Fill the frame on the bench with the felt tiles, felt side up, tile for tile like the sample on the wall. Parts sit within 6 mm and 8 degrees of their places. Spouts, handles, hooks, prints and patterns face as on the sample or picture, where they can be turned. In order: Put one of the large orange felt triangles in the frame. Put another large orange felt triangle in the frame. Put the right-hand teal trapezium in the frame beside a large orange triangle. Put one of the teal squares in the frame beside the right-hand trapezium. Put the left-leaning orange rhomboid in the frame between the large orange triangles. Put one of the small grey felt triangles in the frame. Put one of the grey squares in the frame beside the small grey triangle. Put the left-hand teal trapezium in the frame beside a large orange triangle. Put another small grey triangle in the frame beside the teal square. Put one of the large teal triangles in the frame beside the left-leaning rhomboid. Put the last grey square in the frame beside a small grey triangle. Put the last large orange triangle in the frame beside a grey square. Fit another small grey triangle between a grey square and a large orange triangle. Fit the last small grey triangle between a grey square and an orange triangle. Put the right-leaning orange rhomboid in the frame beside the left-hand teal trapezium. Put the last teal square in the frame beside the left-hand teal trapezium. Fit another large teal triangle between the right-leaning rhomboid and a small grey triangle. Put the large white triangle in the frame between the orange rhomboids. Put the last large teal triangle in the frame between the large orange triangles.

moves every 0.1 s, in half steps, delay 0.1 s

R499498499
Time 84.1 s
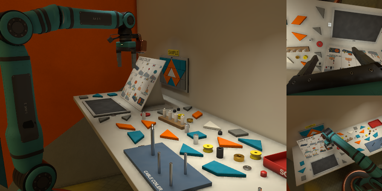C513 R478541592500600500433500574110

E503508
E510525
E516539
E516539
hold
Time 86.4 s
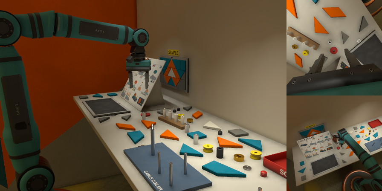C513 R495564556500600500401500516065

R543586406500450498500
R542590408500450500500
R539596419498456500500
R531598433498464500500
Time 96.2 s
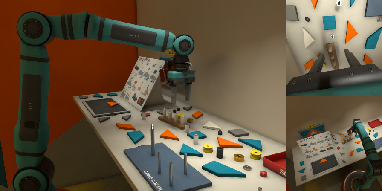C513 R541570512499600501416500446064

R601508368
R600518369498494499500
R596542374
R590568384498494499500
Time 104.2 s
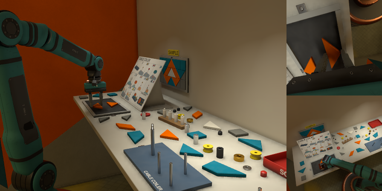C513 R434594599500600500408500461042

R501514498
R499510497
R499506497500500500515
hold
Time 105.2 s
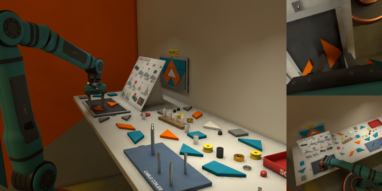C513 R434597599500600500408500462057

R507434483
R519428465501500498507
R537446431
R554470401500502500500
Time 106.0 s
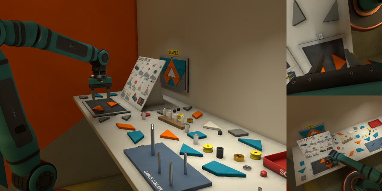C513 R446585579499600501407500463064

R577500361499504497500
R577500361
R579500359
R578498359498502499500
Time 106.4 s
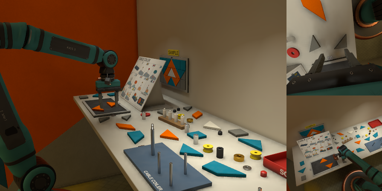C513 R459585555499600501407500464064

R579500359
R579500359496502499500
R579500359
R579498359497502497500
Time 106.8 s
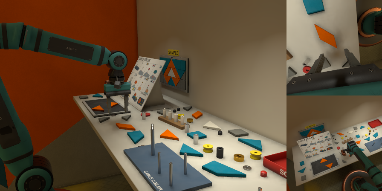C513 R472585531499600501406500465064

R577498360499504497500
R573502365
R563520385
R549538409
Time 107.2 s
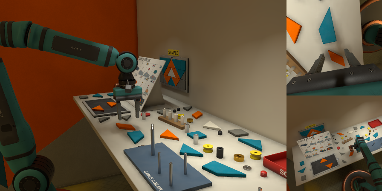C513 R486585508500600502406500467064

R530550445
R514550471
R503534491
hold
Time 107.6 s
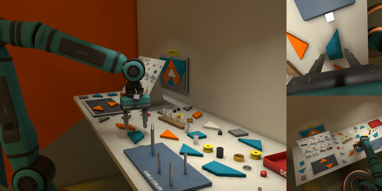C513 R492592496500600501406500467064

hold
hold
hold
hold
R500510500
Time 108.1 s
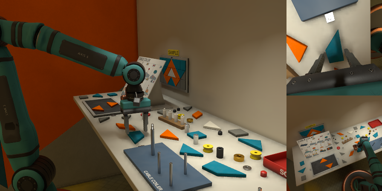C513 R492595496500600501406500467064

R499518502500500500495
R499524502
R497520501
R498514499500500500495
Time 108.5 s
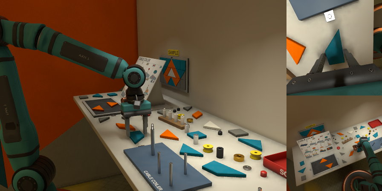C513 R493598496500600500406500467059

hold
R498504499500500500495
hold
hold
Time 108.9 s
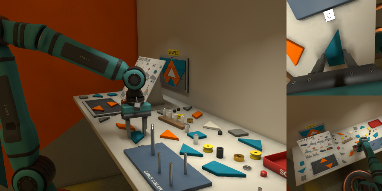C513 R493599496500600500406500467053

R498502499500500500495
R498500499500500500495
R498498499
R498480499
R497458501500502500495
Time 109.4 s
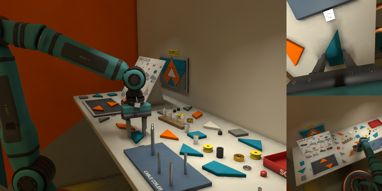C513 R493599496500600500406500467050

R493430513500512500500
R488418530500524500505
R480436561500548500500
R473462586500568500505
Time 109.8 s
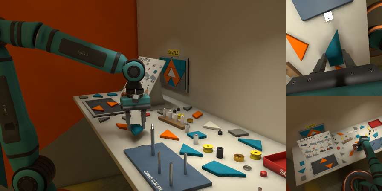C513 R492590498500600500404500473048

R468486606500584500500
R465494615500592500505
R464498619502594500500
R462498620502596500500
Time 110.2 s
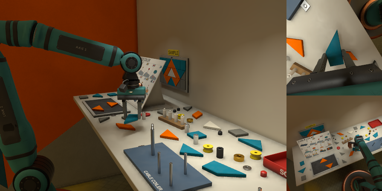C513 R487585514500600499402500517047

R463500619502596499505
R463500619502596499500
R464500620502596499500
R463498619503596500500
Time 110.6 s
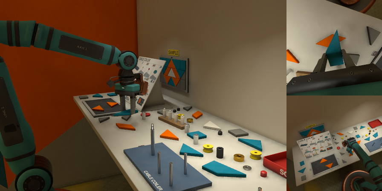C513 R481585535500600499427501568046

R464498620503596500500
R464498618502596501500
R465500620502596501500
R463500619502594500500
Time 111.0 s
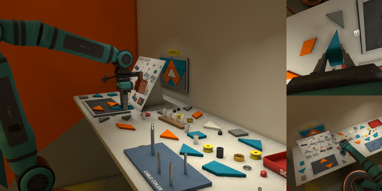C513 R475585555500600499475501597046

R463500621502594500500
R464498621502596500500
R464498620502596500500
R466500621501596502500
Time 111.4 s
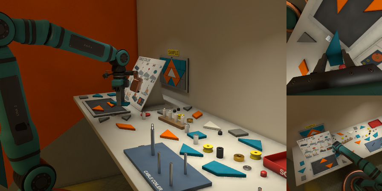C513 R469585576500600500531500595046

R466500620501594502500
R467502615501592502500
R470514598501580501500
R476528576503562500500
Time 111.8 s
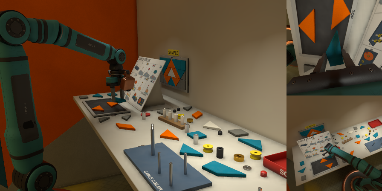C513 R464585596500600499577500564046

R486544548502538501500
R492546523500520500500
R498534505
R498516499
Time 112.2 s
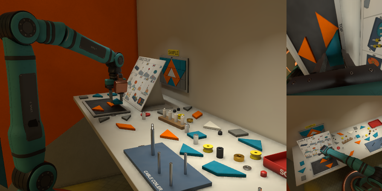C513 R461592607500600500592500539046

hold
hold
R501504498
R501510498502502501500
R501514498
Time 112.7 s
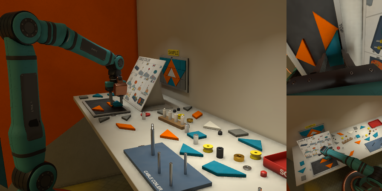C513 R461594607500600500592500538046

R501512498
R501508498500502500500
R499506497500502500511
R499504497
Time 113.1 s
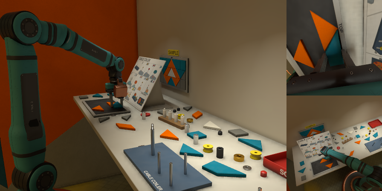C513 R461596607500600501593500537047

hold
hold
hold
hold
R501478498
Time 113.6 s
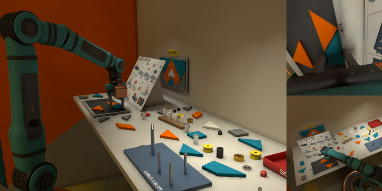C513 R461597607499600500593500536058

R501456496
R510422487
R522404470500498500507
R545406440
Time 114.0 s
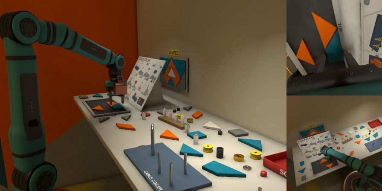C513 R461591606499600500593500537058

R569428413
R585458390
R595480381
R598494375
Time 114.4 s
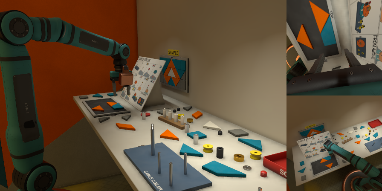C513 R471578594499600501593500537065

R598498375499500497500
R598498375
R598498375
R598500374
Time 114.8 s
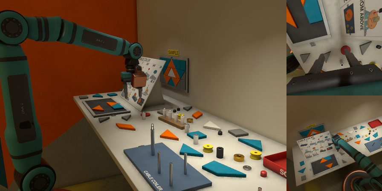C513 R488577573499600501593500537065

R598500374
R598500374
R599500376
R599500376
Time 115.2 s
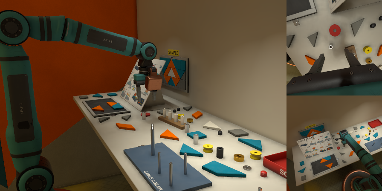C513 R505577552499600501593500537065

R599500376498498499500
R598500374
R599500374
R597500374
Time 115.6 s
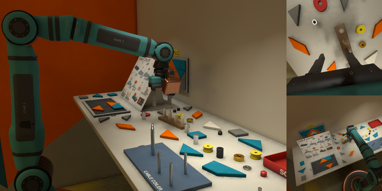C513 R522577531499600501592500538065

R599502376
R598512378
R594530383
R578560400
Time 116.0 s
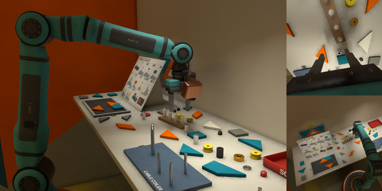C513 R539578509499600501592500538065

R560582423
R534582454
R515566478
R503536493
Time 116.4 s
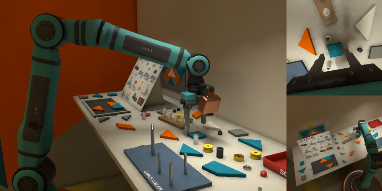C513 R551590495499600501592500538065

hold
R500502500
hold
hold
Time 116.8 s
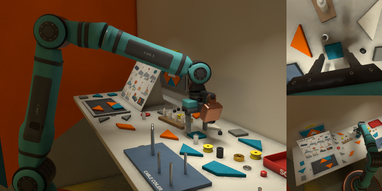C513 R552595494500600501592500538065

hold
hold
R496496500
hold
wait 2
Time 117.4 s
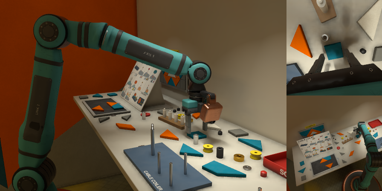C513 R552595494500600500592500538065

R496508500
R495516502500500500495
R495522502
R497518501498500499495
R497512501499500497495
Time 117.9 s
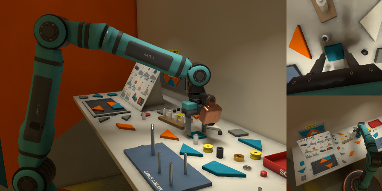C513 R551597494499600500592500538060

R498506499
R497502501500500500495
hold
hold
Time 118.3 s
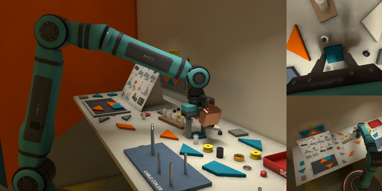C513 R551599494500600500592500538054

R498500499500500500495
hold
R498498499500500500505
R498482499
R497462501500500500505
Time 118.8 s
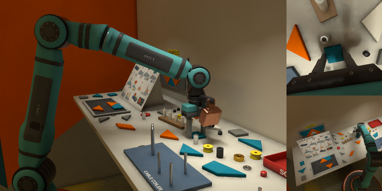C513 R551599494500600500592500538051

R488428513
R473402528501500498505
R450388553
R432390576
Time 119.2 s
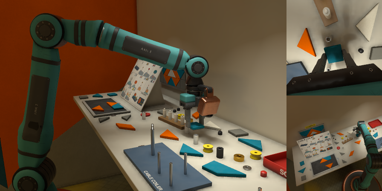C513 R549587497500600500592500538050

R415406595
R407426605
R400454612
R396476615
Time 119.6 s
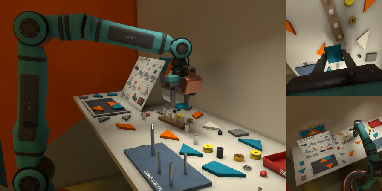C513 R535572513501600500592499538050

R395492619
R395498619
R392500620
R392500620
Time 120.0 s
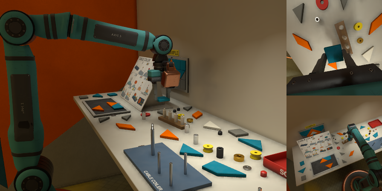C513 R518570533501600499592499538050

R392498620
R392500620
R394500621
R394502621
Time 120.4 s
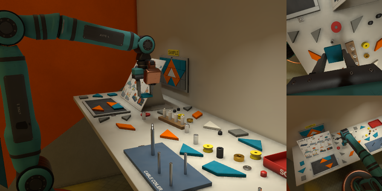C513 R500570554501600499592499538050

R395506619
R395516619
R399540614
R407566606
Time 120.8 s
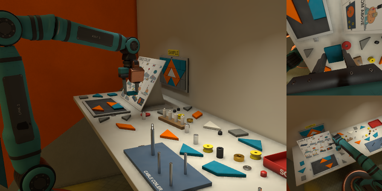C513 R480573577501600499592499538050

R420590588
R437602569
R460592544
R480570522
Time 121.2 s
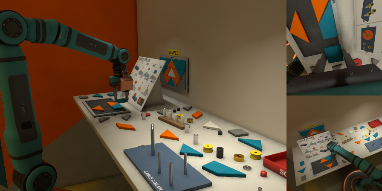C513 R469587589501600500592499538050

R493540506
hold
hold
hold
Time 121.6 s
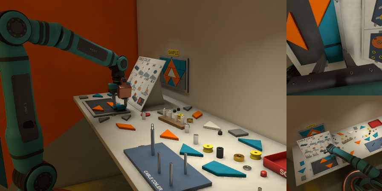C513 R467594591500600500592500538050

hold
hold
hold
R501498498
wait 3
R498506499
R500512500500498500500
R500516500
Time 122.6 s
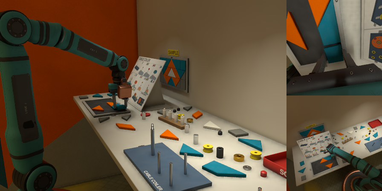C513 R468594591500600500592500538050

R500514500
R498510499
R498506499500500500510
R498502499500500500508
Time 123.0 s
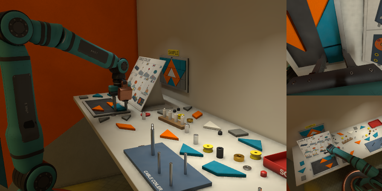C513 R468597591500600500592500539050

hold
hold
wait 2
R498478499
R502454496
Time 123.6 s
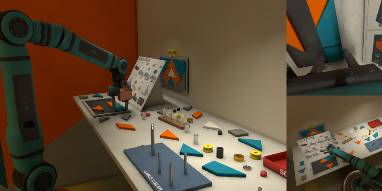C513 R468597591500600500592500539058

R514420488502506501500
R532400476504512502490
R560390460506520502500
R586394445507528503500
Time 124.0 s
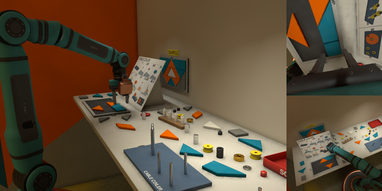C513 R470587590500600501593500536048

R610416435509536503500
R628442431512540502500
R639470431512542501500
R646486435512544500500
